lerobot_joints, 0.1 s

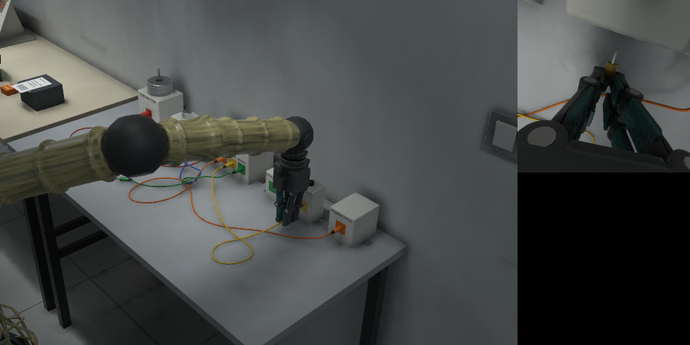R joints 129 48 31 80 -59 -73 8, 811 -529 48, -6 -1 -100, 9 -100 1, 11. Torso joints 478. Base. Camera -80 -1534 1005, 53 67 -53, 79 -61 2
{"j1.pos": 128.8, "j2.pos": 48.1, "j3.pos": 31.0, "j4.pos": 79.7, "j5.pos": -58.6, "j6.pos": -73.2, "j7.pos": 7.8, "grip.pos": 10, "t1.pos": 478.4, "forward.pos": 0.0, "left.pos": 0.0, "turn_left.pos": 0.0}

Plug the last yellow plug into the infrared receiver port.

{"j1.pos": 128.5, "j2.pos": 47.5, "j3.pos": 31.3, "j4.pos": 79.0, "j5.pos": -57.9, "j6.pos": -73.9, "j7.pos": 7.5, "grip.pos": 0, "t1.pos": 478.5, "forward.pos": 0.0, "left.pos": 0.0, "turn_left.pos": 0.0}
